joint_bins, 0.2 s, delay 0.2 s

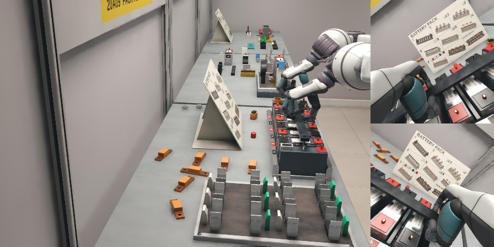R joints 106 66 -74 135 -128 82 -111, 624 -217 115, 3 0 -100, 100 0 3, 11, tips 25 35 133, 26 78 135, 9 55 79. L joints 136 46 -107 133 55 -78 93, 626 80 116, 3 0 -100, -100 0 -3, 11, tips 24 -36 133, 27 -79 135, 9 -56 79. Torso joints 398. Base. Camera 834 1593 660, 13 -93 -35, -99 -14 0

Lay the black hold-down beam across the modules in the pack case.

126 128 127 128 126 127 129 0 128 128 128 128 128 128 128 128 128 126 128 127 128 126 128 129 0 128 128 128 128 128 128 128 128 128 128 128 128 128
